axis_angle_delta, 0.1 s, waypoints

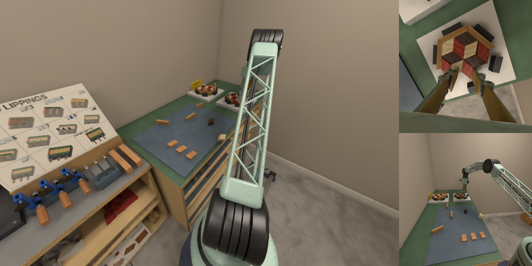R 405 -935 79, 6 10 -99, -50 -86 -12, 47. Base. Head -52 41. Camera 32 144 601, 47 -59 -66, -79 -62 0

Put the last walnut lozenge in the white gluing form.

position: -0.2 -0.3 1.3; rotation: 0.31 0.22 0.93 0.5
base: 0.0 0.0 0.0
head: 0.7 0.4
